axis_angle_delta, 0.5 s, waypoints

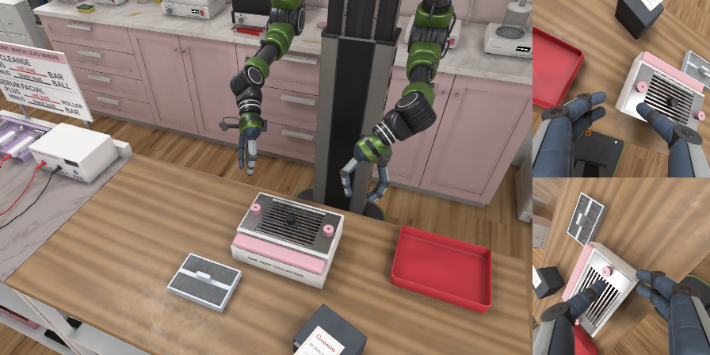R 478 -155 190, 42 6 -91, -71 -61 -37, 41, tips 0 -29 146, 12 28 147, -12 28 147. L 470 160 194, 46 -5 -89, 31 -93 22, 41, tips 0 30 146, 12 -29 147, -12 -29 147. Base. Camera 1162 241 887, -65 -32 -69, -40 91 -5

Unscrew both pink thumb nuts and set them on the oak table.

right position: 3.1 2.3 -2.1; rotation: 0.06 0.84 -0.54 17.6; gripper: 4.1; thumb: 0.0 0.0 0.0; index: 0.0 0.0 0.0; middle: 0.0 0.0 0.0
left position: 1.4 -1.1 -0.9; rotation: 0.44 -0.02 -0.90 57.6; gripper: 4.2; thumb: 0.0 0.0 0.0; index: 0.0 0.0 0.0; middle: 0.0 0.0 0.0
base: 0.0 0.0 0.0
